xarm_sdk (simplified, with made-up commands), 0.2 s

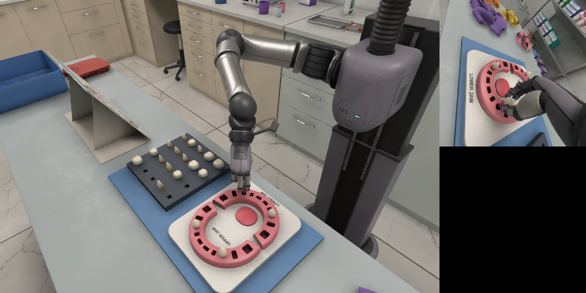R 472 -73 81, 0 0 -100, 75 66 0, 11, tips 13 28 104, 20 51 105, 5 52 105, -8 36 47. Base. Camera 837 300 645, -47 -61 -64, -76 64 -5
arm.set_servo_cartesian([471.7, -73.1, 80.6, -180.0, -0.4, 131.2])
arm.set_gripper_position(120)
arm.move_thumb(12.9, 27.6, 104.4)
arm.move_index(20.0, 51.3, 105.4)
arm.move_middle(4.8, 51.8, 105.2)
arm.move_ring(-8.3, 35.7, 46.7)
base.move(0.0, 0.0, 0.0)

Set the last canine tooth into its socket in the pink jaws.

arm.set_servo_cartesian([471.7, -73.8, 80.3, -180.7, -0.7, 131.2])
arm.set_gripper_position(0)
arm.move_thumb(13.8, 38.4, 101.5)
arm.move_index(19.0, 45.7, 103.8)
arm.move_middle(4.6, 46.1, 102.3)
arm.move_ring(-8.3, 35.7, 46.6)
base.move(-0.2, -0.1, 0.0)
